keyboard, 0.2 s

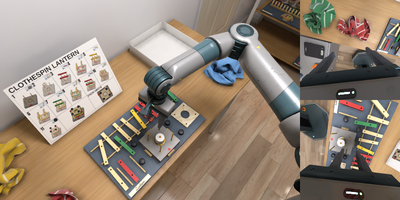R 40 764 409, 0 100 0, -79 0 61, 48. L -271 594 -50, 0 100 0, 37 0 93, 128. Base. Camera 898, 2 83 56, 100 -3 0

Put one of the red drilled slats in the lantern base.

R> a23 f4 w47 e3 z40 L> w1
